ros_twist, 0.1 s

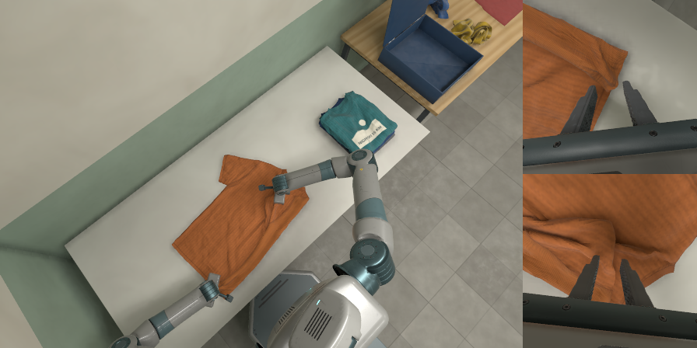R 511 -319 855, 7 -8 -99, 64 -76 11, 38. L 393 200 845, 9 0 -100, -58 82 -5, 48. Base. Camera 220 53 2425, 26 -23 -94, -67 -74 -1

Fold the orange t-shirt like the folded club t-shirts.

right_twist: {linear: {x: 0.004, y: 0.007, z: 0.118}, angular: {x: 0.00, y: 0.00, z: 0.00}}
right_gripper: {position: 0.038}
left_twist: {linear: {x: 0.001, y: -0.003, z: 0.124}, angular: {x: 0.00, y: 0.00, z: 0.00}}
left_gripper: {position: 0.051}
cmd_vel: {linear: {x: 0.000, y: 0.000}, angular: {z: 0.00}}
